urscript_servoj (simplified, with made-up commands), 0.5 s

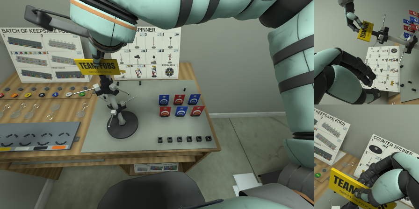R joints 116 39 -73 113 -139 93 -87, 423 90 358, 12 44 -89, 99 -12 7, 0, tips 13 33 104, 21 46 105, 6 45 105. L joints -4 57 51 127 140 -94 -19, 332 365 311, 56 -20 -80, -30 85 -43, 14, tips 12 -26 105, 20 -53 106, 6 -53 105. Torso joints 289. Base. Head -10 48. Camera 110 -12 550, 60 -12 -79, -18 -98 2
right: servoj([2.0245, 0.6869, -1.2726, 1.9780, -2.4340, 1.6303, -1.5181])
right: rq_move(254)
right: set_thumb([0.013, 0.033, 0.104])
right: set_index([0.021, 0.046, 0.105])
right: set_middle([0.006, 0.045, 0.105])
left: servoj([-0.0655, 0.9939, 0.8924, 2.2169, 2.4517, -1.6395, -0.3387])
left: rq_move(209)
left: set_thumb([0.012, -0.026, 0.105])
left: set_index([0.020, -0.053, 0.106])
left: set_middle([0.006, -0.053, 0.105])
set_torso([0.289])
set_base([0.000, 0.000, 0.0000])
set_head([-0.1806, 0.8373])

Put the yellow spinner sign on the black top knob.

right: servoj([2.0243, 0.6851, -1.2733, 1.9770, -2.4351, 1.6300, -1.5172])
right: rq_move(235)
right: set_thumb([0.013, 0.030, 0.105])
right: set_index([0.021, 0.050, 0.105])
right: set_middle([0.006, 0.049, 0.106])
left: set_thumb([0.012, -0.025, 0.105])
set_base([0.000, 0.000, 0.0001])
